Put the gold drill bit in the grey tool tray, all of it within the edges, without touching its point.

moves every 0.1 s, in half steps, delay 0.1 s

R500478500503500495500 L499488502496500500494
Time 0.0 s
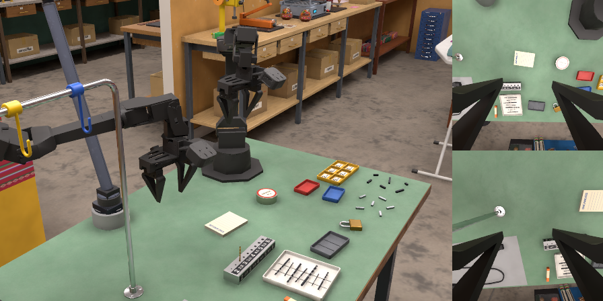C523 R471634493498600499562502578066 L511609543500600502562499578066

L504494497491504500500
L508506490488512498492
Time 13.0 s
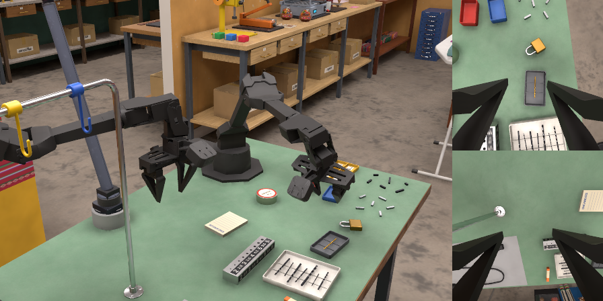C523 R471634493498600499562502578066 L566651520534588533573498431053

hold
hold
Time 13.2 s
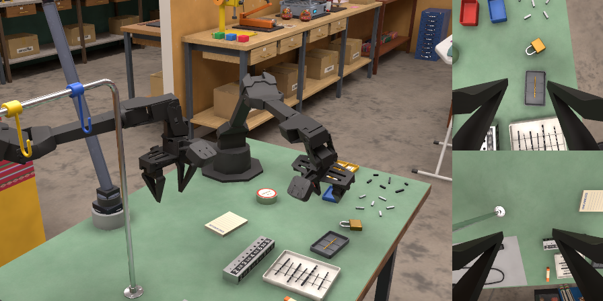C523 R471634493498600499562502578066 L566651520534588533573498431053

hold
hold
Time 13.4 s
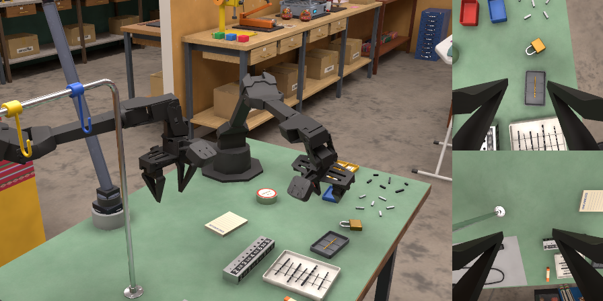C523 R471634493498600499562502578066 L566651520534588533573498431053

hold
hold
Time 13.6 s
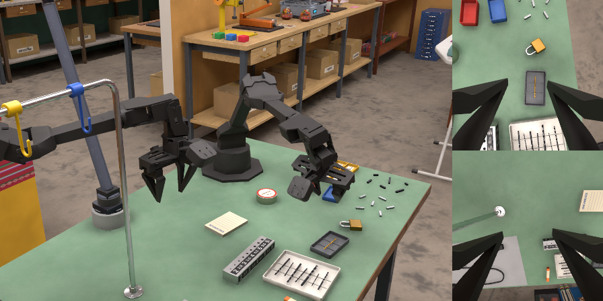C523 R471634493498600499562502578066 L566651520534588533573498431053

done
